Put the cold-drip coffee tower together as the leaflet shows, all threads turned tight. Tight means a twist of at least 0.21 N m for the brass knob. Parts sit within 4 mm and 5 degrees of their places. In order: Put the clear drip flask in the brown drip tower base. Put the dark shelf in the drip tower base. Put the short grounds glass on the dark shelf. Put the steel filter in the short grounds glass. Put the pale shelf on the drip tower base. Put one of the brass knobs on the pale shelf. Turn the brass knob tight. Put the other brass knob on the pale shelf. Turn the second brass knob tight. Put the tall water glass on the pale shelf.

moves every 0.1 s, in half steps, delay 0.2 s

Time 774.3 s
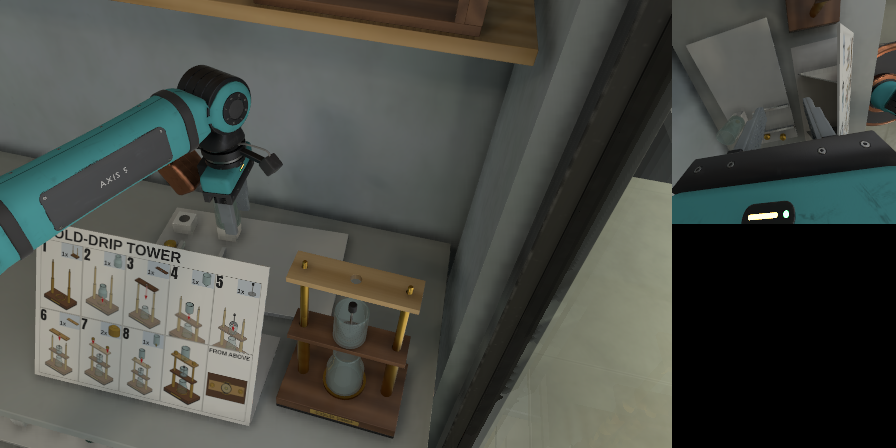C543 R462657423506600498479499402052

R413580574501498506500
R416578575503498505500
R413578575
R415578575503498504500
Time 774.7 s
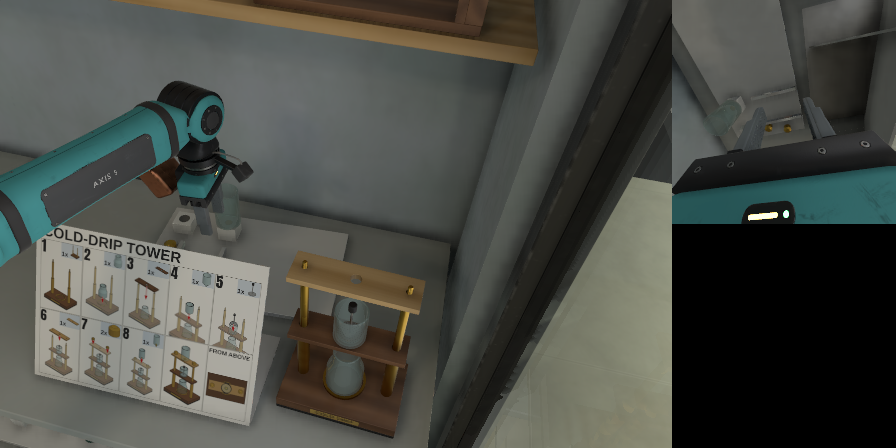C543 R448671436504600498480499402052

R415580574
R415580574
R415578574503500504500
R417578573
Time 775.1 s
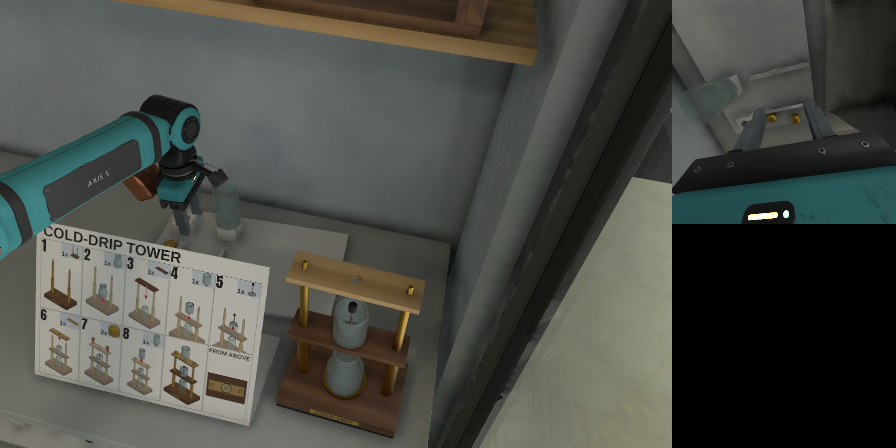C543 R434684448502600499481500402052

R425584566
R436588556500498502500
R456580537
R476562521
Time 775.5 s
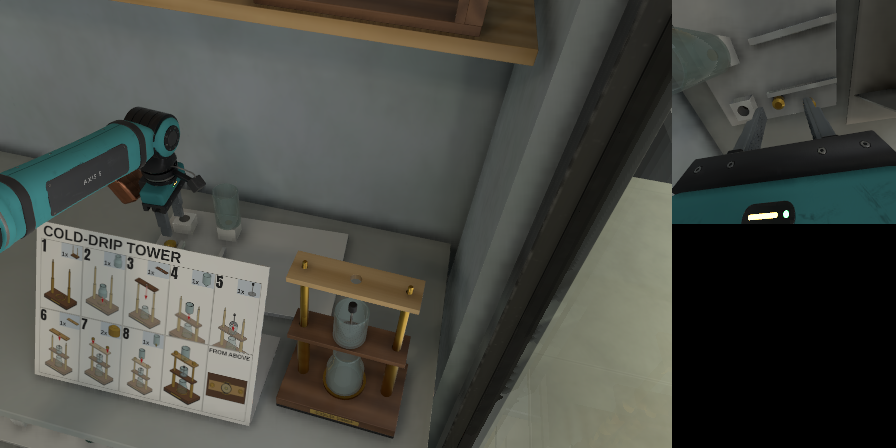C543 R420698460501600500481500402052

R491534506502500502500
hold
hold
hold
